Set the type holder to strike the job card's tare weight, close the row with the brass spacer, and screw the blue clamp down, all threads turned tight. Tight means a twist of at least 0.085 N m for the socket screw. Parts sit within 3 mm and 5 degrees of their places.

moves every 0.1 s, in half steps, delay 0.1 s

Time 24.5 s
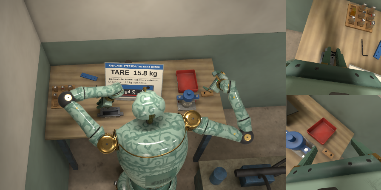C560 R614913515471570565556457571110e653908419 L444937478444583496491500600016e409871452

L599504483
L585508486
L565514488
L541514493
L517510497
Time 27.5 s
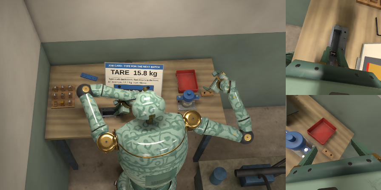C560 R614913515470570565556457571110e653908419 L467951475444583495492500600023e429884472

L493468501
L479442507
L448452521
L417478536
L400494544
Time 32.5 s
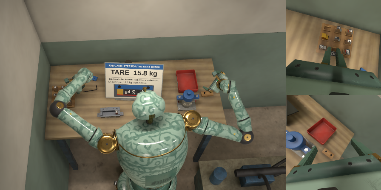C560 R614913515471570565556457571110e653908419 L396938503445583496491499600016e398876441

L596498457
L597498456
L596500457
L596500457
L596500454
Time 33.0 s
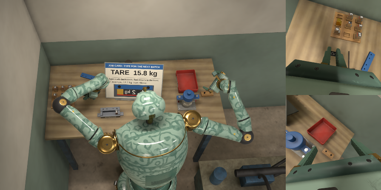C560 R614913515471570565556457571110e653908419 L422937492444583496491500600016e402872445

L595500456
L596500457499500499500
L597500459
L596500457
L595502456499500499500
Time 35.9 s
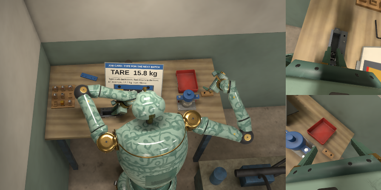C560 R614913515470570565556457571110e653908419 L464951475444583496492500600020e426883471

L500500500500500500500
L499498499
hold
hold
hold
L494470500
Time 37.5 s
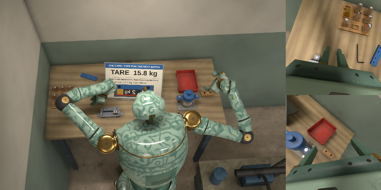C560 R614913515470570565556457571110e653908419 L427942488445583495491500600023e404874448

L400498539
L400498539
L400498539
L400498539
L403500536
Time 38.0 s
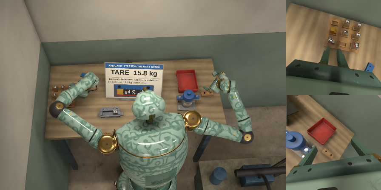C560 R614913515470570565556457571110e653908419 L401941498445583495491500600023e397876440

L415508531
L435514526501500501500
L465514516
L487508507
L499504501
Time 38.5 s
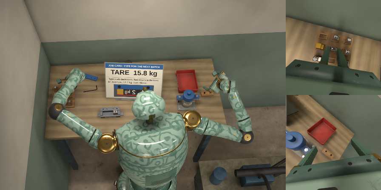C560 R614913515470570565556457571110e653908419 L381944505445583495491500600023e396880440

hold
hold
hold
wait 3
L489510497
L477520497
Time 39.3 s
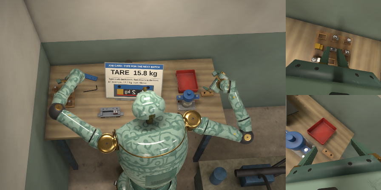C560 R614913515470570565556457571110e653908419 L381944506444583495491500600023e396881440

L477526497
L486524497500498500500
L493520499
L496516499500500500500
hold
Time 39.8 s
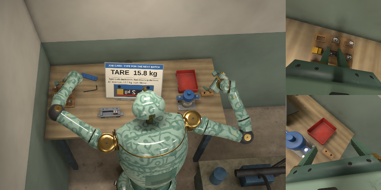C560 R614913515470570565556457571110e653908419 L377950505444583495490500599023e395885440

hold
L500498500500500500485
L500500500
hold
hold
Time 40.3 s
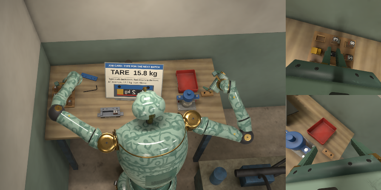C560 R614913515470570565556457571110e653908419 L377951505444583495490500600016e394885440

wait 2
L500466500
L506436497
L534430486
L566448473
L588470466
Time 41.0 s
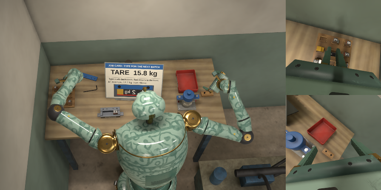C560 R614913515471570565556457571110e653908419 L381940503444583495490500600016e395880438

L600488461
L606498459
L606500459499500499500e517480517
L604500457
L606498459
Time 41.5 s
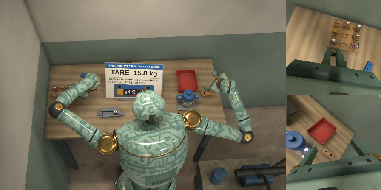C560 R614913515471570565556457571110e654908419 L408937494444583495491500600016e397874438

L607500457500502500500
L606500459
L606500459499500499500
L606500459
L607500460
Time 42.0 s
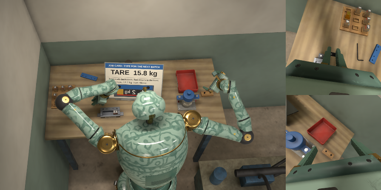C560 R614913515471570565556457571110e654908419 L439937482444583496492499600016e408871452

L604500460
L590508466499500499500
L571514471
L540514483
L516512493
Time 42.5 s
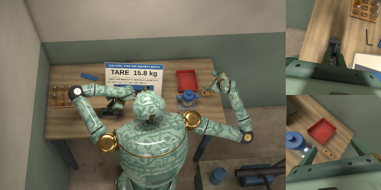C560 R614913515471570565556457571110e654908419 L459939474444583496492500600016e421874465

hold
L501502499
hold
hold
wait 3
L500514500
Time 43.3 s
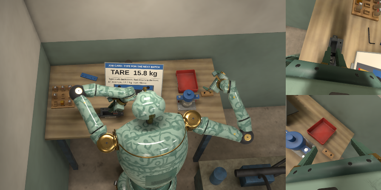C560 R614913515470570565556457571110e654908419 L459940474444583495492500600016e421875465

L500530500
L500538500
L500536500
L501530499
L501522499
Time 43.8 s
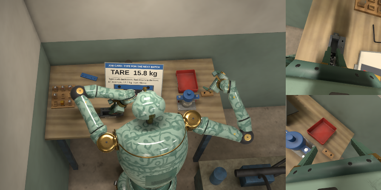C560 R614913515470570565556457571110e653908419 L459948474444583495492500600016e422880467

L503512500
L503504500
L503500500
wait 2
L503500500500500500510
L503500500501500499507
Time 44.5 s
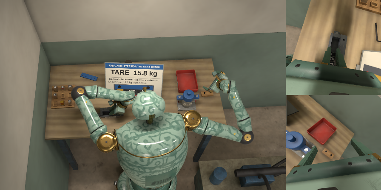C560 R614913515470570565556457571110e653908419 L460951474444583495492500600016e422883469

hold
hold
L499498499
hold
hold
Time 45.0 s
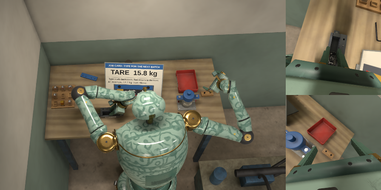C560 R614913515470570565556457571110e654908419 L460951474445583496492500600023e422883469

hold
L493470501
L482444507
L452452523
L420478539
L403494547499500501500
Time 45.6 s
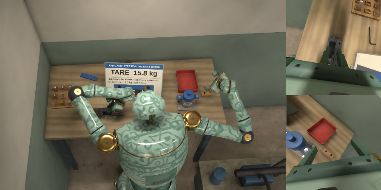C560 R614913515470570565556457571110e654908419 L455943477445583496492500600023e418876463

L400498547
L403498547
L403498547
L403498547501500501500
L400498547
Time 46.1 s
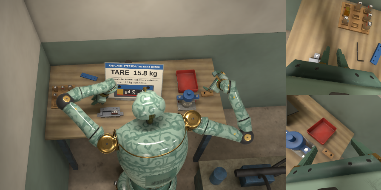C560 R614913515470570565556457571110e654908419 L429942489445583495492501600023e405874450

L400498547501500501500
L401498548
L401498548
L401500548501500501500
L401500548
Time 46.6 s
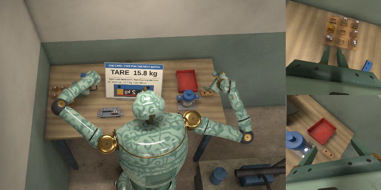C560 R614913515470570565556457571110e654908419 L400941503445583495491500600023e399877443

L401500548
L401498548
L403500547501500501500
L417508541
L436514533
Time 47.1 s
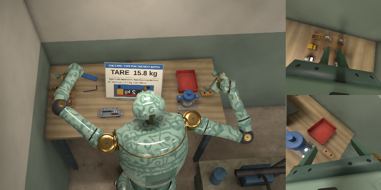C560 R614913515470570565556457571110e654908419 L377941514445583494490500600023e400881446

L465514519
L486510509
hold
hold
hold
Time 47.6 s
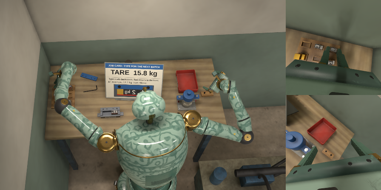C560 R614913515471570565556457571110e653908419 L368944518445583495490500600023e401885450

hold
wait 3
L490510499
L482520496500498500500
L482526496
L486524497
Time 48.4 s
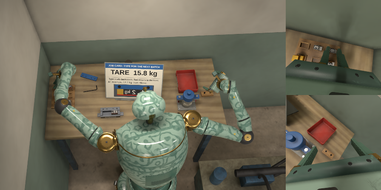C560 R614913515470570565556457571110e654908419 L366946518445583495490500599023e401887450

L492518497
L496514499
L499508499
hold
hold
